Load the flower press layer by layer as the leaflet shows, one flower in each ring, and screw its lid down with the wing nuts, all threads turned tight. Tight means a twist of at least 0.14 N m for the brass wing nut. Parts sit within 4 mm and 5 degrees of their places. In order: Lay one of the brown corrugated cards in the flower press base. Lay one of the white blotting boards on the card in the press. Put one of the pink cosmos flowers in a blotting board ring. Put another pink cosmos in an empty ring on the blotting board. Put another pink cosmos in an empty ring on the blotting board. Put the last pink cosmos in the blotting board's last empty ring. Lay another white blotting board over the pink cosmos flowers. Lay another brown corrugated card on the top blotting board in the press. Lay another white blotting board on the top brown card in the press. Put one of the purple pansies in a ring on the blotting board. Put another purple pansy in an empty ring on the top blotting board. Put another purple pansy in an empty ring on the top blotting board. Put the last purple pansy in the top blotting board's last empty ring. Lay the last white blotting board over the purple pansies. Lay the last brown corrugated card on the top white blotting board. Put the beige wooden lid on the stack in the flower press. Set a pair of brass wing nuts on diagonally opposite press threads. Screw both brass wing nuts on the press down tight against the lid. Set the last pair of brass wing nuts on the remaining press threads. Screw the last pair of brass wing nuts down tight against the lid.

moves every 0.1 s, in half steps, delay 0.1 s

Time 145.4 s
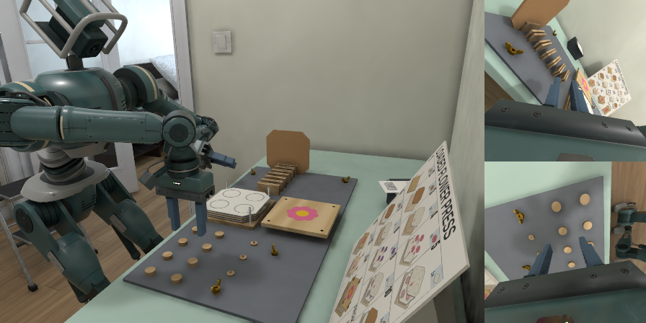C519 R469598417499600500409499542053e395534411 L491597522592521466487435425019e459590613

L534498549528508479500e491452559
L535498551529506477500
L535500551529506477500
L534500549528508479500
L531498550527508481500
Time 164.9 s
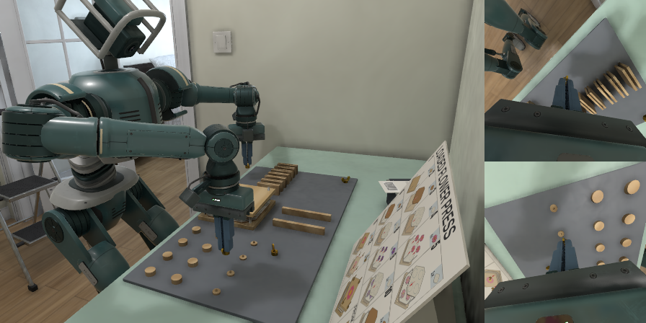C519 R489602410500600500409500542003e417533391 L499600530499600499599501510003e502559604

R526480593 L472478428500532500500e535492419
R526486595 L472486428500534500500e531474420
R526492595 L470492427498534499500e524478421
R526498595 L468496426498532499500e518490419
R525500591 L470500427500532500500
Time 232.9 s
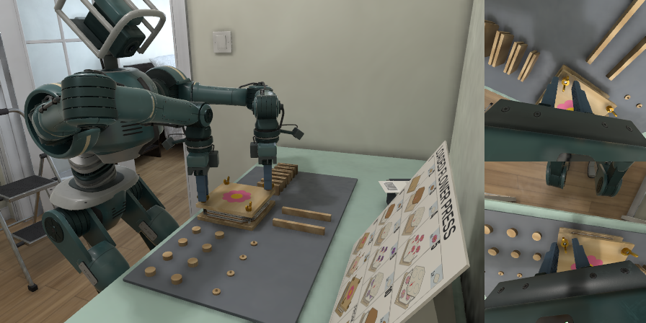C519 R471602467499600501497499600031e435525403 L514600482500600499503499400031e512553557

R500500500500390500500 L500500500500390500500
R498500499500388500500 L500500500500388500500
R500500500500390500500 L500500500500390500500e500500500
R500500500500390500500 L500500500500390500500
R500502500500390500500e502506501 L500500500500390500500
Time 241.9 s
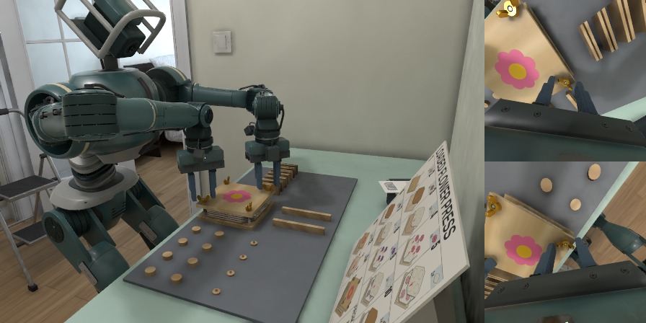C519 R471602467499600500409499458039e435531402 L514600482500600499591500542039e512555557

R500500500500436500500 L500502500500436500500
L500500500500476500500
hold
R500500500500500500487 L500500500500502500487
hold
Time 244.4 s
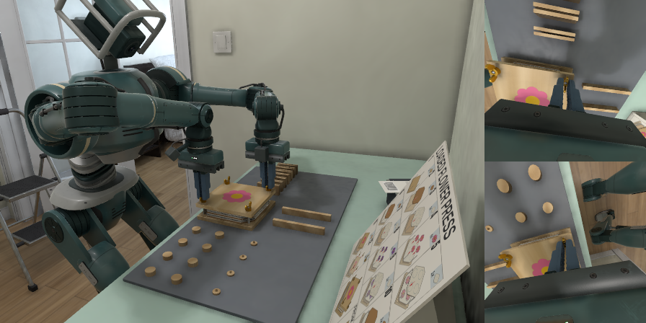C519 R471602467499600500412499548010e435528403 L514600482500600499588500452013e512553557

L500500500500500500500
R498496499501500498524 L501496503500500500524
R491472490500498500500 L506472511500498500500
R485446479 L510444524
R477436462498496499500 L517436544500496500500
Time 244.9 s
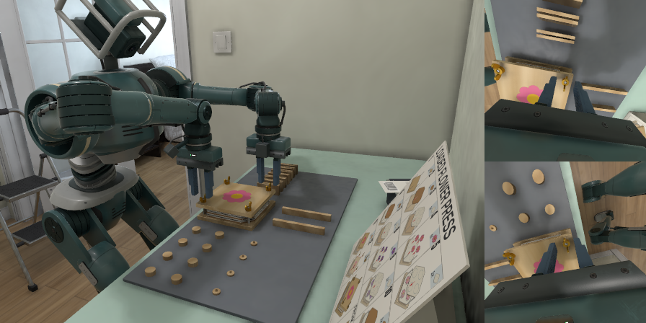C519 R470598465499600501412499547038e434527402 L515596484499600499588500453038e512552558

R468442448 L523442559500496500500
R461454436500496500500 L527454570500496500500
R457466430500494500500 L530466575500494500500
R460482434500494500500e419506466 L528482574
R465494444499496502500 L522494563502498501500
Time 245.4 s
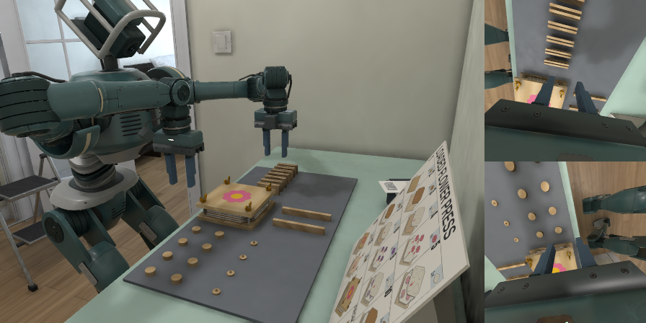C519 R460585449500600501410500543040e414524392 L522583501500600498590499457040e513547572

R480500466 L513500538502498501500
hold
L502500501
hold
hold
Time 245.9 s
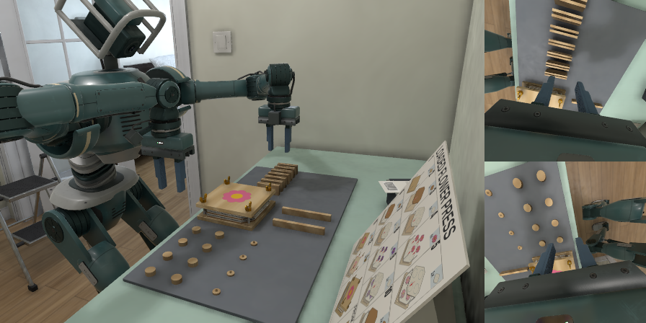C519 R457584443499600500409499542040e405526388 L524583508499600499591500458040e511547580

hold
hold
hold
hold
hold
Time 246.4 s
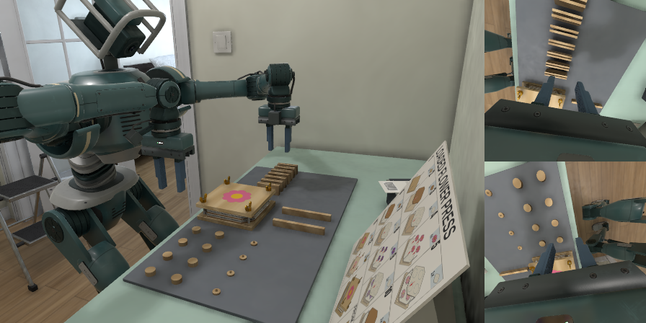C519 R457584443499600500409499542040e405526388 L524583508500600499591500458040e512547580

hold
hold
hold
hold
hold
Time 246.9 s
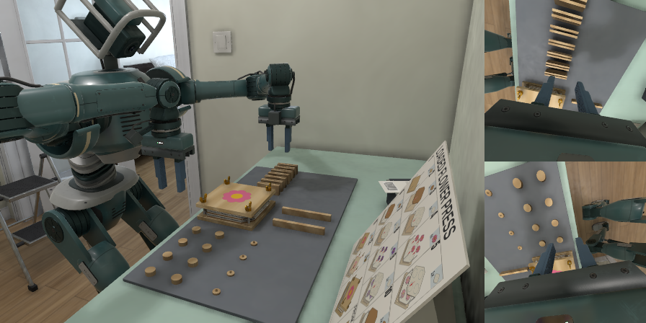C519 R457585443499600500409499542040e405526388 L524583508500600499591500458040e512547580

done
